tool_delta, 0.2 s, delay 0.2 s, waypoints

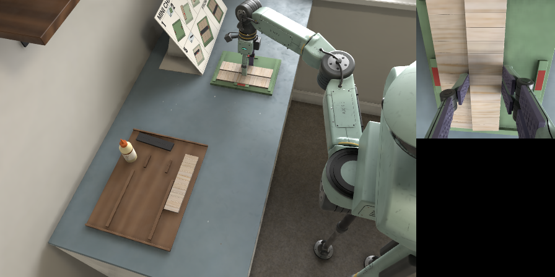R 66 995 957, -3 100 -8, 30 8 95, 47. Base. Camera 1031, -7 84 53, 100 8 0

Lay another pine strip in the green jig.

R500499500500500500506 B500500500
